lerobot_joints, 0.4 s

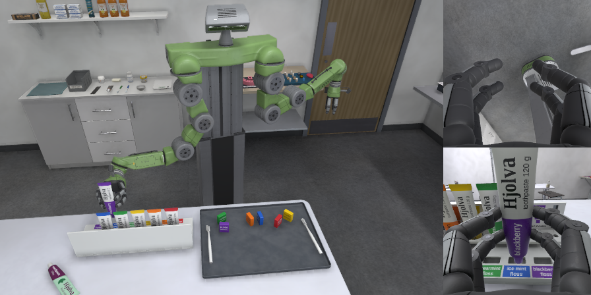R joints 84 -19 45 69 114 -89 31, 363 -602 147, 99 -17 -1, -17 -99 0, 36, tips 19 -26 146, 18 26 146, -18 25 146, -18 -24 146. L joints 102 2 93 21 67 -155 114, -15 641 191, 0 1 -100, 86 -51 0, 40, tips 18 28 147, 18 -28 147, -18 -28 146, -18 28 147. Torso joints 773. Base. Camera 1377 -422 1005, -80 23 -55, 28 96 -1
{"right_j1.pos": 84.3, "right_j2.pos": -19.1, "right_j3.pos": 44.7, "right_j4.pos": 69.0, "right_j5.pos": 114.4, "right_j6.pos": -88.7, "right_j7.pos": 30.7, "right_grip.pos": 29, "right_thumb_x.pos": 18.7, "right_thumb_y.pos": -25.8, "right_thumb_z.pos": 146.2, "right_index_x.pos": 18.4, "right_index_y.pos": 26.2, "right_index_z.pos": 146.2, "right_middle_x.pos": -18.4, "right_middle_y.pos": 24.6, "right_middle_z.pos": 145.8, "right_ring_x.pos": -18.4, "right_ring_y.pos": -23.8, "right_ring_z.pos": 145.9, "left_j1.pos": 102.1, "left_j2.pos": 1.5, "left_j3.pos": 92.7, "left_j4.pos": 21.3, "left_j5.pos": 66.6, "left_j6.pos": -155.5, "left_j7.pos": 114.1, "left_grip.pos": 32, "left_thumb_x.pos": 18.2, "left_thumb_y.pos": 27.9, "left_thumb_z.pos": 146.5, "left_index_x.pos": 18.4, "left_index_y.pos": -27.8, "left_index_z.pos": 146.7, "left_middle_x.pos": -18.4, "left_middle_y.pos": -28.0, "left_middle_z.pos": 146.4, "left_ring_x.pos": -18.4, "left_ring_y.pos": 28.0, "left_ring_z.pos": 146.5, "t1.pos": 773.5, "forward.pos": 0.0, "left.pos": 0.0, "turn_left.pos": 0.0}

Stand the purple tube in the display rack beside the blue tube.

{"right_j1.pos": 84.2, "right_j2.pos": -19.9, "right_j3.pos": 45.0, "right_j4.pos": 69.7, "right_j5.pos": 114.4, "right_j6.pos": -88.7, "right_j7.pos": 31.0, "right_grip.pos": 17, "right_thumb_x.pos": 18.7, "right_thumb_y.pos": -12.8, "right_thumb_z.pos": 142.1, "right_index_x.pos": 18.4, "right_index_y.pos": 6.6, "right_index_z.pos": 140.0, "right_middle_x.pos": -18.4, "right_middle_y.pos": 8.4, "right_middle_z.pos": 140.5, "right_ring_x.pos": -18.4, "right_ring_y.pos": -7.4, "right_ring_z.pos": 140.8, "left_j1.pos": 102.0, "left_j2.pos": 2.5, "left_j3.pos": 91.5, "left_j4.pos": 21.3, "left_j5.pos": 66.3, "left_j6.pos": -155.2, "left_j7.pos": 113.9, "left_grip.pos": 32, "left_thumb_x.pos": 17.9, "left_thumb_y.pos": 28.2, "left_thumb_z.pos": 146.4, "left_index_x.pos": 18.4, "left_index_y.pos": -27.7, "left_index_z.pos": 146.6, "left_middle_x.pos": -18.4, "left_middle_y.pos": -27.8, "left_middle_z.pos": 146.3, "left_ring_x.pos": -18.4, "left_ring_y.pos": 27.9, "left_ring_z.pos": 146.5, "t1.pos": 773.5, "forward.pos": -4.4, "left.pos": -24.1, "turn_left.pos": -1.5}
